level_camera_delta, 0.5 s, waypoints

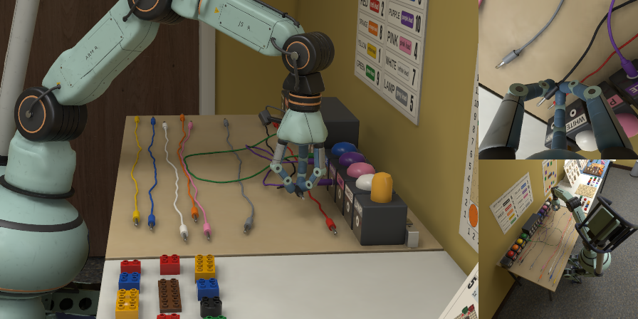R 118 487 1419, -3 100 0, 94 3 33, 6, tips 0 -14 145, 7 7 144, -5 7 142. Base. Camera 1292, 0 29 96, 100 -1 0

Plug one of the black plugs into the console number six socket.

R478454591501456500520t500529481i470479471m525481476 B500500500
